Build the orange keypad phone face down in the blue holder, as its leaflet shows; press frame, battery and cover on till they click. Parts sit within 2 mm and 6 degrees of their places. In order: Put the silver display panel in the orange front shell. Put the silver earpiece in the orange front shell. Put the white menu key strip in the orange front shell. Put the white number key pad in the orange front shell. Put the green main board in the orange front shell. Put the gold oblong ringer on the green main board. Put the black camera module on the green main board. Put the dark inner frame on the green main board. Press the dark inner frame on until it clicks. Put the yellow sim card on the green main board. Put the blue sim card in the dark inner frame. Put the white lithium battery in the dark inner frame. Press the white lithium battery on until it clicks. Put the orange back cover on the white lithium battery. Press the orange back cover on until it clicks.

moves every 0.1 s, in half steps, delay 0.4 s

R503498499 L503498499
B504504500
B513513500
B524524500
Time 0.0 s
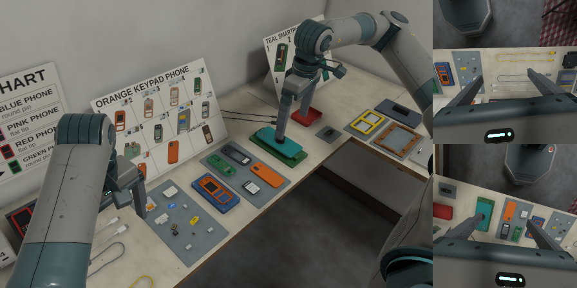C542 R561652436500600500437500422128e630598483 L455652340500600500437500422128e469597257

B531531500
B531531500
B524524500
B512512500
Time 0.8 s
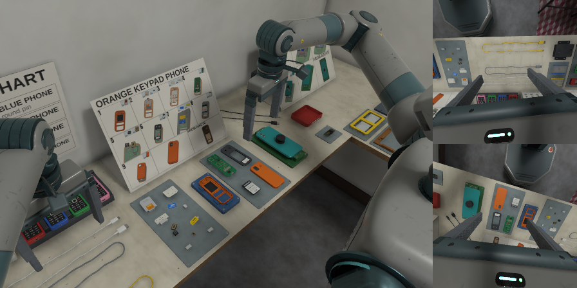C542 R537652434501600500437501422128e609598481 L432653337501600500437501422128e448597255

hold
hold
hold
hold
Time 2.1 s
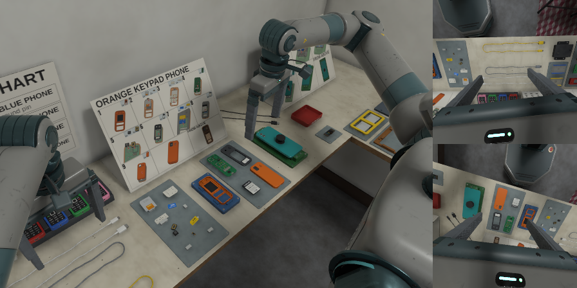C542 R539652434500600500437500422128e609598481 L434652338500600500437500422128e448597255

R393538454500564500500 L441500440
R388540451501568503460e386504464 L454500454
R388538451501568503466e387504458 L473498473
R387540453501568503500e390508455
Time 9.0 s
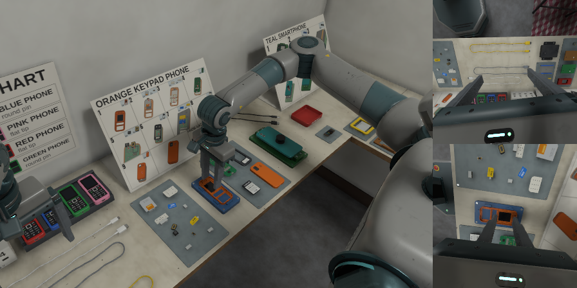C542 R504696418500600500431500572058e570613469 L421651326500600500437500422128e450599247

R485496494499500502494
R463496485499502502500
R431494473
R406494463500504500500
R390492457500504500500
R384494454500506500500
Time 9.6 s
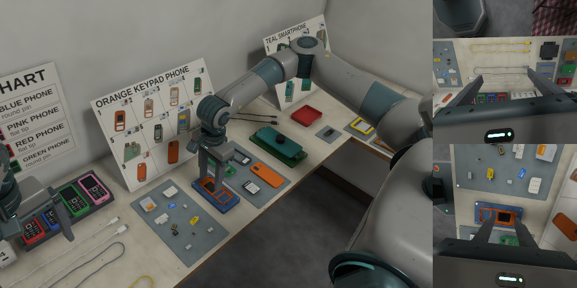C542 R503696418500600500431500572054e570613469 L421651326500600500437500422128e450599247

R382494453
R382498453501506503500 L504496500
R384500454
R392502456501504503500
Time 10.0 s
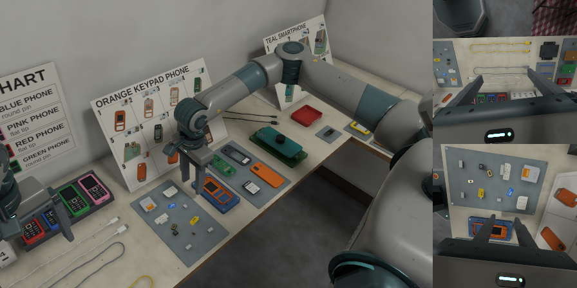C542 R487695412501600499432501574054e559614461 L421652326500600500437500422128e450599247

R415506465501504503500
R439506475
R466506487
R485502494501502503500
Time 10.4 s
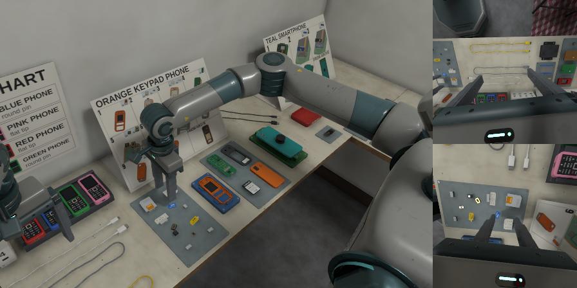C542 R468695404501600499434501575054e544616447 L421651326500600500437500422128e450599247

hold
hold
hold
R502510501
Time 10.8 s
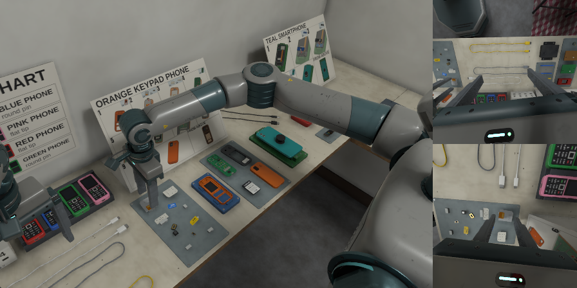C542 R458696400501600500436501576054e535618436 L421651325500600500437500422128e450599247

R502520501
R504530502
R502532501
R502524501
R502514501
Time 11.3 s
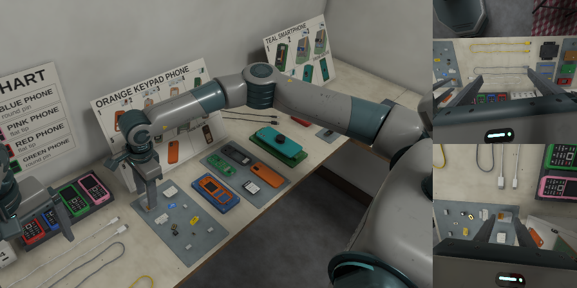C542 R457697400500600500436500577054e535618435 L421651325500600500437500422128e450599247

hold
hold
hold
hold
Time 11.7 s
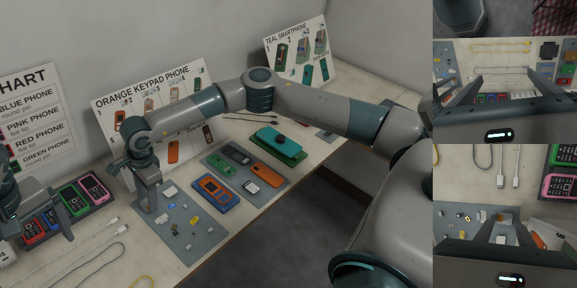C542 R457702400500600500436500577054e535621435 L421651326500600500437500422128e450599247

R503500499
hold
R503498499500502500487
hold
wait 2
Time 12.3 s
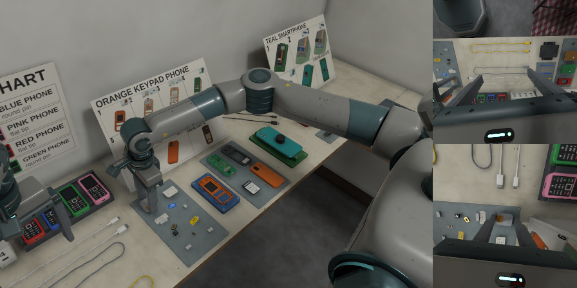C542 R457703400500600500436500577054e535622435 L421651325500600500437500422128e450599247

R500496504502500501497
R500488504
R502478505
R517464511501498503500
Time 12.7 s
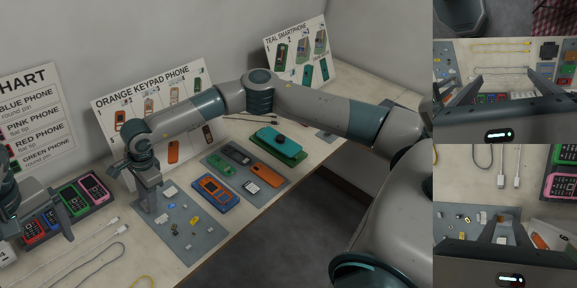C542 R458703400500600500437501577043e534622434 L421651325500600500437500422128e450599247

R542460515
R574464527499496502500
R600472538
R617482544498496499500
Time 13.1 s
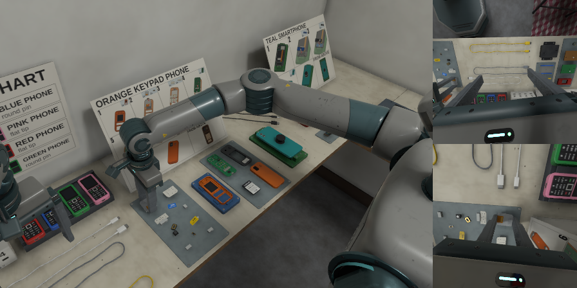C542 R457702400501600500436500577043e534621434 L421651325500600500437500422128e450599247

R623488545498494499500
R626492544
R626496544499494497500e590488578
R623500545
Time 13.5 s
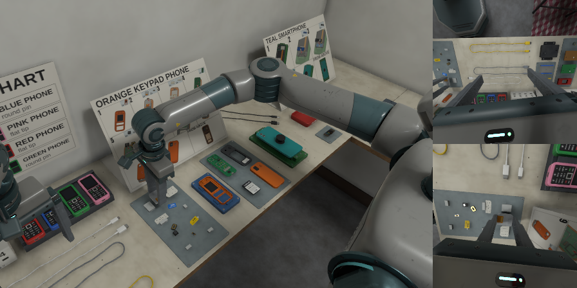C542 R466696404499600500435499576043e541617444 L421651326500600500437500422128e450599247

R616502542499494497500
R594506535
R569508524
R540506514501498498500
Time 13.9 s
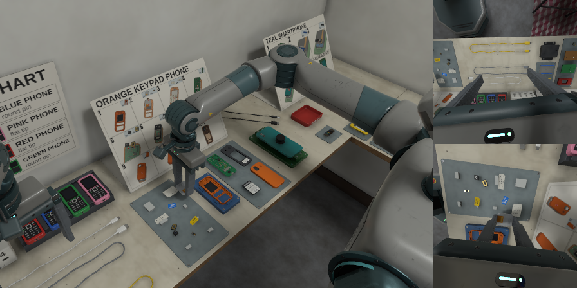C542 R486695411499600500433499574043e556615459 L421651326500600500437500422128e450599247

R521504506
hold
hold
hold
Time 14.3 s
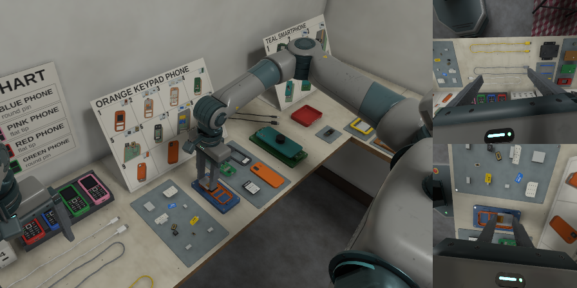C542 R502696417499600500431500573043e569614468 L421651326500600500437500422128e450599247

hold
hold
R501504498
R501512498
R501518498
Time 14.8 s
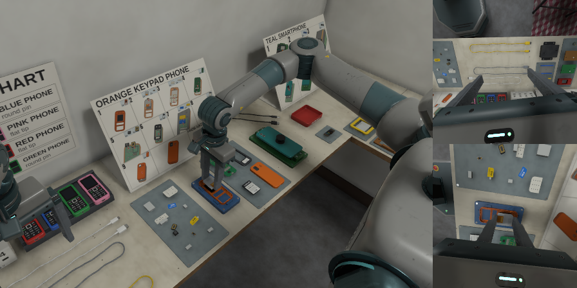C542 R504696418500600500431500572043e571614469 L421651325500600500437500422128e450599247

R502518501
R502514501
hold
R503504499
hold
